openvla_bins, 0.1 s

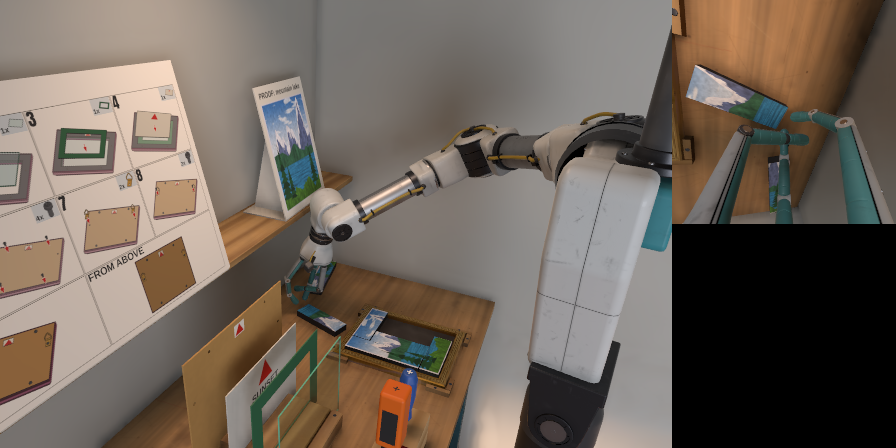R -87 203 1350, -24 82 51, -70 -51 49, 34, tips 0 34 176, 15 9 199, -15 9 200. Base. Camera 775, 3 -91 -40

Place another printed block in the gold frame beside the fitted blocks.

130 123 124 129 118 121 27 128 101 143 125 126 128 132 126 128 128 128 128
